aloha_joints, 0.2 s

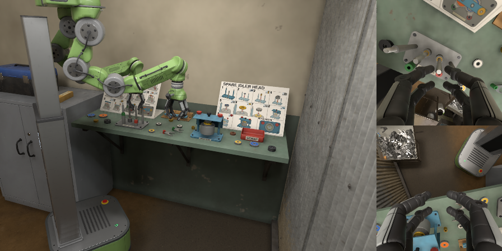R joints 20 -25 76 62 118 150 -22, 435 -328 170, 0 0 -100, -50 86 0, 29, tips 18 -23 147, 18 22 146, -18 22 146, -18 -23 146. L joints -29 -37 71 74 126 140 -48, 361 41 119, -2 1 -100, 92 -40 -2, 19, tips 18 17 147, 18 -18 147, -18 -17 147, -18 16 147. Torso joints 799. Base. Camera -192 -1408 626, 51 78 -37, 85 -53 4
[-0.508, -0.644, 1.238, 1.291, 2.206, 2.439, -0.841, 0.15, 0.018, 0.017, 0.147, 0.018, -0.018, 0.147, -0.018, -0.017, 0.147, -0.018, 0.016, 0.147, 0.352, -0.435, 1.324, 1.091, 2.064, 2.614, -0.384, 0.23, 0.018, -0.023, 0.147, 0.018, 0.022, 0.146, -0.018, 0.022, 0.146, -0.018, -0.023, 0.146, 0.799, 0.000, 0.000, 0.000]

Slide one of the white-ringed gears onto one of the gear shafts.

[-0.510, -0.648, 1.251, 1.288, 2.197, 2.451, -0.848, 0.15, 0.018, 0.018, 0.147, 0.018, -0.017, 0.147, -0.018, -0.016, 0.146, -0.018, 0.016, 0.147, 0.352, -0.435, 1.324, 1.091, 2.064, 2.614, -0.384, 0.23, 0.018, -0.023, 0.146, 0.018, 0.023, 0.147, -0.018, 0.023, 0.147, -0.018, -0.023, 0.146, 0.799, 0.000, 0.000, 0.000]
